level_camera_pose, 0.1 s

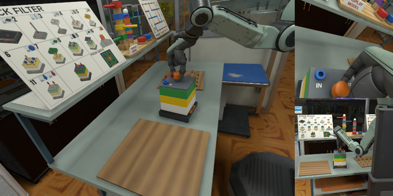R 102 283 675, 3 100 -8, -45 8 89, 19, tips 20 29 149, 21 79 150, 8 54 76, -13 51 67. Base. Camera 494, -6 50 86, 99 12 0
R526571419503600492455508589019t500500500i500500500m500500500r500500500 B500500500

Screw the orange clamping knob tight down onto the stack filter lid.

R526571418502600492474509596004t502511498i502487496m500499501
